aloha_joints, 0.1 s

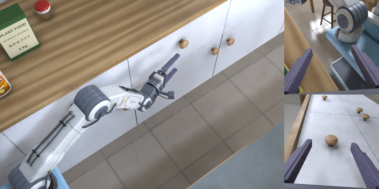R joints 82 56 92 -15 -50 -82, 422 -886 672, 32 -94 -15, -5 14 -99, 80. L joints -10 5 121 52 91 54, 477 -44 846, -49 -72 -49, -85 52 9, 80. Torso joints 381. Camera -201 -360 1867, 43 -24 -87, -56 -82 -5
[-0.169, 0.083, 2.105, 0.913, 1.581, 0.935, 1.00, 1.438, 0.979, 1.602, -0.257, -0.877, -1.433, 1.00, 0.381]

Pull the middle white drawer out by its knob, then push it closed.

done
